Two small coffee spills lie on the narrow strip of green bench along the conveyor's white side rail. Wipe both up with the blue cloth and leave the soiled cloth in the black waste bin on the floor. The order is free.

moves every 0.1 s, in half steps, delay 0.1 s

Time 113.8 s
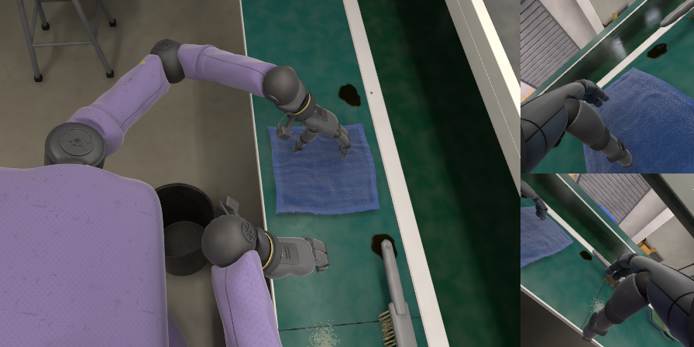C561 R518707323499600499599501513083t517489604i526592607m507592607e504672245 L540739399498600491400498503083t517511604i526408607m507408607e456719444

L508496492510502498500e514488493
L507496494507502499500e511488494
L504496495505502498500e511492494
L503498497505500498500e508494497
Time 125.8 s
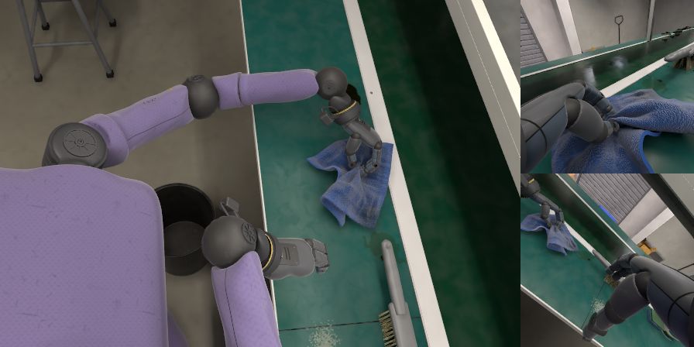C561 R518707323499600499599501513083t517489604i526592607m507592607e505672245 L563749395492582444404508526002t519472605i526454607m507454607e472731429

L489512541
hold
hold
hold
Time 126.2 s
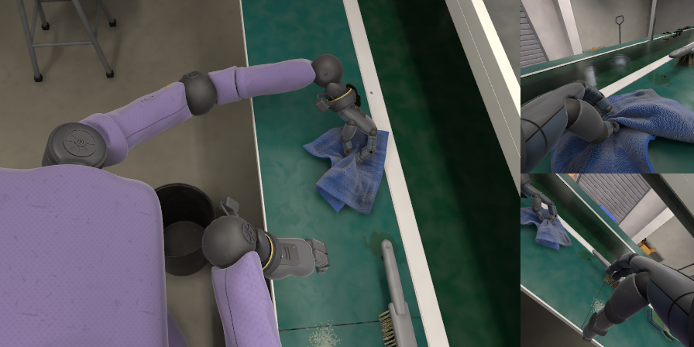C561 R518707323499600499599501513083t517489604i526592607m507592607e505672245 L561749401492582444404508526002t519472605i526454607m507454607e470730431

hold
hold
L497512497
L497510481500498504500
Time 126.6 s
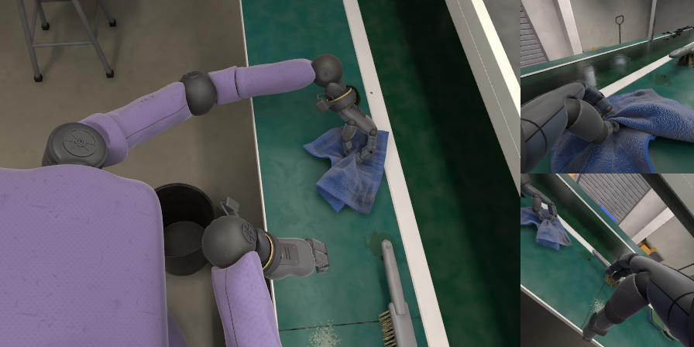C561 R518707323499600499599501513083t517489604i526592607m507592607e505672245 L561749401492583444404508526002t519472605i526454607m507454607e470730431

L500508456498496504500t503466483
L503506423494494504500
L507506400492492503500
L509506395492490503500
